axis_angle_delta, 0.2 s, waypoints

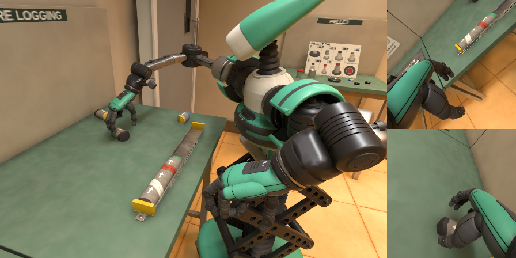R 543 -181 67, -2 0 -100, 87 49 -2, 68, tips 15 5 125, 24 88 125, 6 88 125, -10 40 66, -21 39 59. L 319 400 162, -1 0 -100, -77 63 0, 68, tips 15 -5 125, 24 -88 126, 6 -89 125, -10 -40 66, -22 -39 59. Base. Camera 476 668 478, -22 -87 -45, -97 22 4

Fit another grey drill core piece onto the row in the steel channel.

right position: 1.9 -2.9 -0.8; rotation: 0.01 -0.07 1.00 7.4; gripper: 6.8; thumb: 0.0 0.0 0.0; index: 0.0 -0.1 0.0; middle: 0.0 0.0 0.0; ring: 0.0 0.0 -0.1; little: 0.1 0.0 0.0
left position: 0.0 0.0 0.0; gripper: 6.8; thumb: 0.0 0.0 0.0; index: 0.0 0.0 0.0; middle: 0.0 0.0 0.0; ring: 0.0 0.0 0.0; little: 0.0 0.0 0.0
base: 0.0 0.0 0.0
